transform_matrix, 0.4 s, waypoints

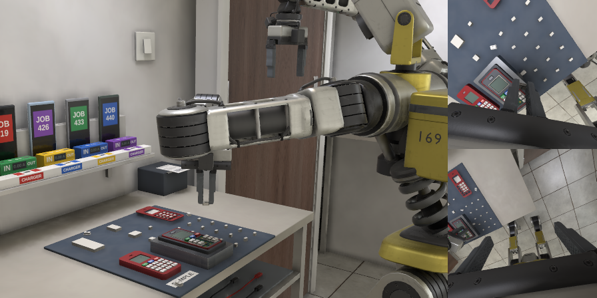R 401 -44 392, 0 0 -100, 0 -100 0, 110. L 352 279 116, 0 0 -100, -69 -72 0, 13. Base. Camera -486 1020 466, 71 -67 -20, -68 -73 2
right matrix: 1.000 0.000 0.000 0.401 0.000 -1.000 -0.001 -0.044 0.000 0.001 -1.000 0.392; gripper: 0.110
left matrix: 0.722 -0.692 0.004 0.352 -0.692 -0.722 -0.002 0.279 0.005 -0.002 -1.000 0.116; gripper: 0.013
base: 0.000 0.000 0.000

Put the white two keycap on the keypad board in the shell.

left matrix: 0.192 -0.981 0.002 0.340 -0.981 -0.192 0.004 0.295 -0.003 -0.003 -1.000 0.149; gripper: 0.011
